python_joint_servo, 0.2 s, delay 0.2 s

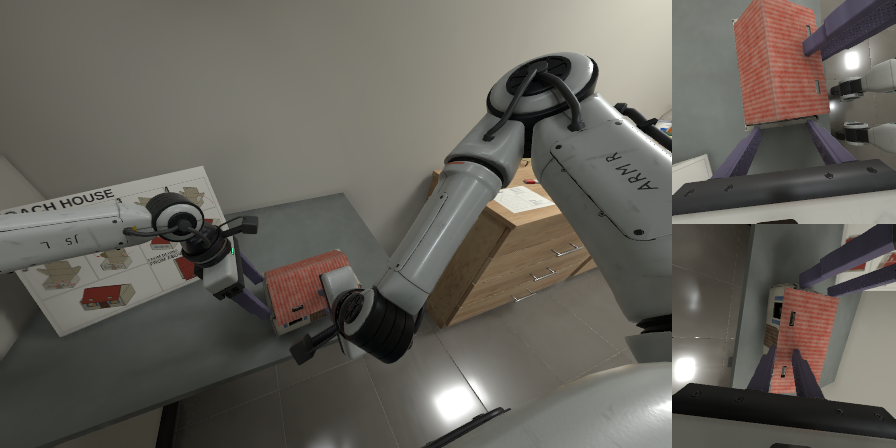R joints 111 22 -132 140 -141 75 40, 409 -109 97, 64 3 -77, 77 4 64, 30. L joints 99 24 -111 91 -75 58 -25, 481 27 90, 1 -27 -96, -100 -5 0, 85. Torso joints 362. Base. Camera 148 -30 541, 72 -28 -64, -36 -93 0
right.servo_j([1.936, 0.377, -2.306, 2.436, -2.464, 1.301, 0.692])
right.gripper.move(0.030)
left.servo_j([1.730, 0.414, -1.939, 1.596, -1.302, 1.013, -0.441])
left.gripper.move(0.085)
torso.move(0.362)
base.move(0.000, 0.000, 0.000)

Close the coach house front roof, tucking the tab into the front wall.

right.servo_j([1.894, 0.356, -2.334, 2.430, -2.565, 1.361, 0.741])
right.gripper.move(0.028)
left.servo_j([1.721, 0.406, -1.948, 1.591, -1.309, 1.013, -0.441])
